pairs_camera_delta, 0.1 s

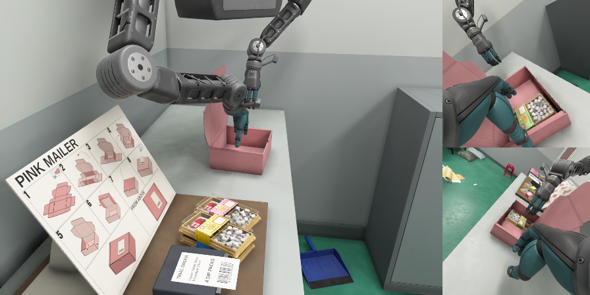R 133 -179 1428, 2 85 53, -27 51 -81, 31, tips 15 24 124, 21 70 125, 3 69 125, -13 71 122. L 66 -35 1181, 0 90 43, -25 42 -88, 96, tips 15 9 124, 21 -102 125, 4 -102 125, -13 -102 122. Base. Camera 1358, 1 -92 -40

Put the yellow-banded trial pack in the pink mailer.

R: position x=+0 y=+0 z=-1 grip=-1 thumb thumb_x=+0 thumb_y=-1 thumb_z=+0 index index_x=+0 index_y=-1 index_z=+0 ring ring_x=+0 ring_y=+1 ring_z=+0 | L: position x=-5 y=+17 z=-50 rotation rx=+1.4 ry=+0.1 rz=-0.1 grip=+1 thumb thumb_x=+0 thumb_y=+1 thumb_z=+0 index index_x=+0 index_y=+0 index_z=+0 middle middle_x=+0 middle_y=-1 middle_z=+0 ring ring_x=+0 ring_y=-1 ring_z=+0 | base forward=+0 left=+0 turn_left=+0.0
